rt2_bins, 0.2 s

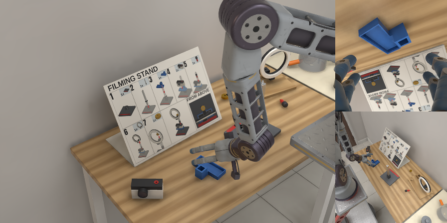R 511 293 87, 71 -4 -70, 26 94 21, 119, tips 18 -67 147, 18 67 147, -18 67 147, -18 -67 147. Camera -223 996 1030, 65 -47 -60, -60 -80 -2

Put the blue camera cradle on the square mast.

0 127 132 118 107 139 171 14 128 128 128 128 128 128 128 128 128 128 128 128
